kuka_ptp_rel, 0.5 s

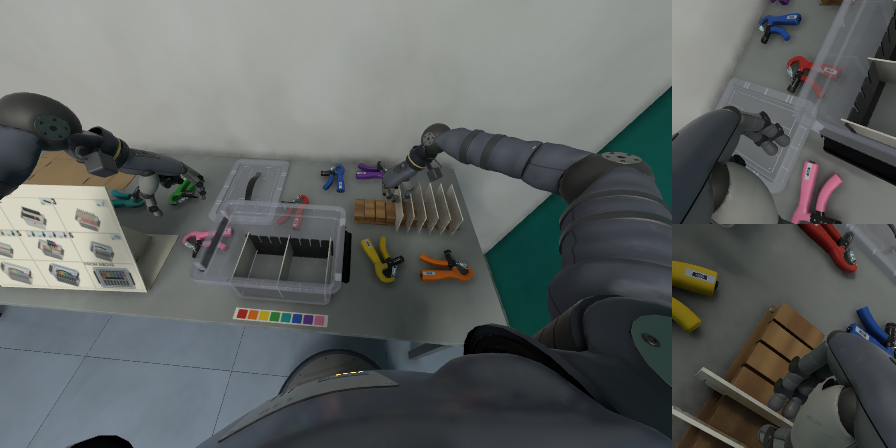R joints 78 55 -95 77 106 -61 -57, 558 -328 78, -8 -23 -97, 30 92 -24, 10, tips 15 21 124, 21 45 119, 5 46 118, -10 40 66, -21 39 59. L joints 82 58 -73 100 92 -75 -10, 532 244 245, -11 15 -98, -61 77 19, 75, tips 15 -2 124, 24 -92 125, 6 -92 125, -10 -40 66, -21 -39 59. Torso joints 680. Base. Camera 122 -18 622, 57 -14 -81, -24 -97 0

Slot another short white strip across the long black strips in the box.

R: GRIP(3.3)
R: SET_thumb({thumb_x -2.1, thumb_y 8.5, thumb_z 1.3})
L: GRIP(74.9)
